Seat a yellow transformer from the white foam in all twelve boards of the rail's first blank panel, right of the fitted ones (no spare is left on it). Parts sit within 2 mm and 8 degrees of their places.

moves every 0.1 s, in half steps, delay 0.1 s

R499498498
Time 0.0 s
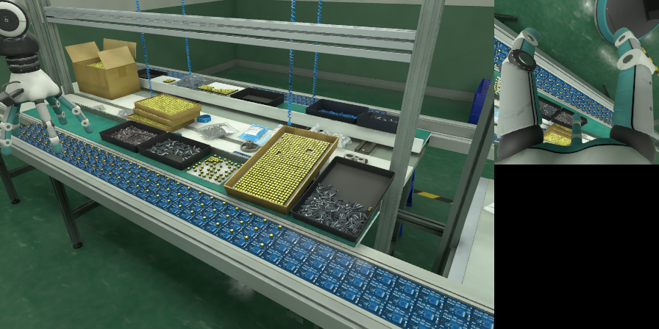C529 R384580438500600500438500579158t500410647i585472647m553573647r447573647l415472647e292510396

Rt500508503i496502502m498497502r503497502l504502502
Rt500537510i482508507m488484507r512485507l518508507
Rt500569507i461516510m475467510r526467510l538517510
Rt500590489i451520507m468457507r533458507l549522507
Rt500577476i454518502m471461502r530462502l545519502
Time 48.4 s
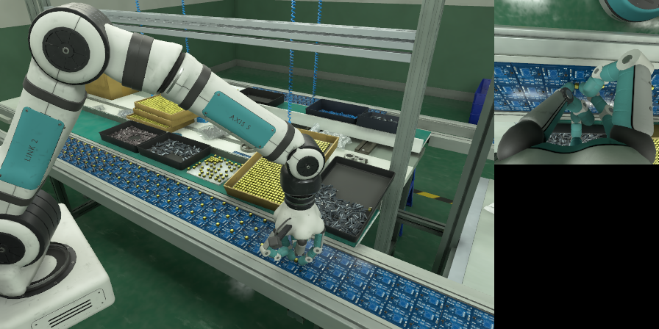C529 R526638393500600500496500600028t500528599i526491609m507510647r484521608l489496647e440520382

R500498500500504500500
R498498501500504500500
hold
Rt500500499
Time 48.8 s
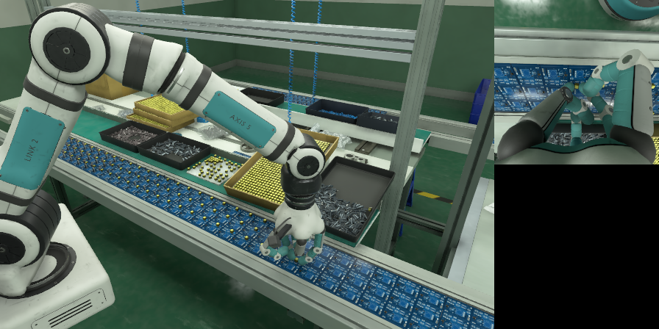C529 R526638393500600500499500600028t500527600i526491609m507510647r484521608l489496647e440521382

hold
Rt500501498
Rt500501500
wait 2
Rt500499501m500501500l499500500
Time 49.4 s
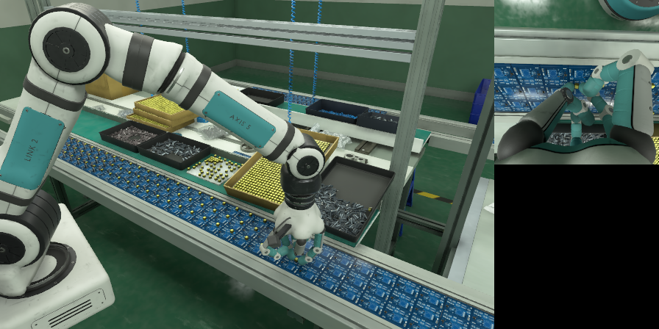C529 R526638393500600500499500600028t500528599i526491609m507510647r484521608l489496647e440520382

hold
hold
Rm501501500l499500500
Rt500500499
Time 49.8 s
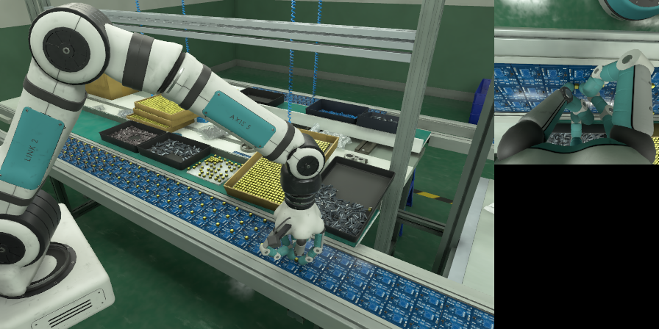C529 R526638393500600500499500600028t500527600i526491609m507510647r484521608l488496647e440520382

hold
Rt500501499
hold
Rt500501500l499500500
hold
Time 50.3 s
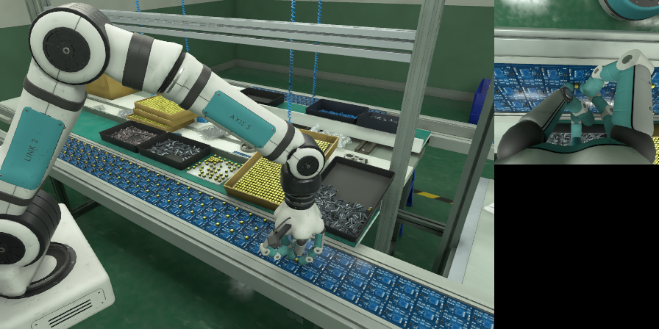C529 R526638393500600500499500600030t500528599i526491609m508511647r484521608l487496647e440520382

Rt500499501
Rt500499501
hold
R499500498500498500500
R499500498500496500500
Rt500500499
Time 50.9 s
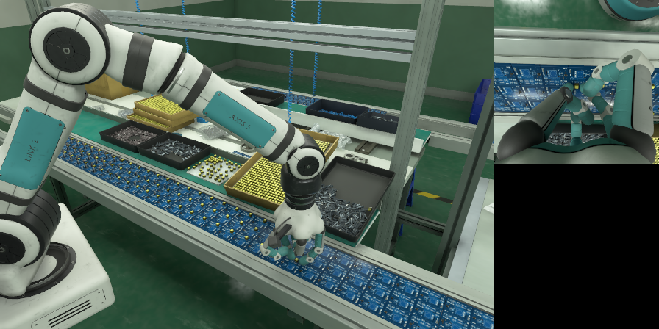C529 R526638393500600500498500600029t500527600i526491609m508511647r484521608l487496647e440521382

hold
Rt500501499
Rt500501500
hold
Rt500499501
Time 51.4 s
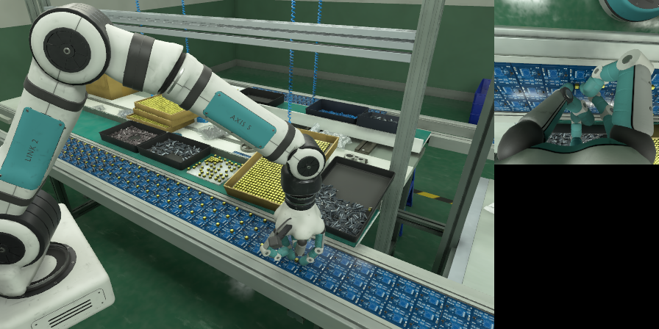C529 R526638393500600500497500600030t500528599i526491609m508511647r484521608l487496647e440521382

Rt500499501
hold
Rt500501500
Rt500501500
hold
hold
Rm499499500l502500500
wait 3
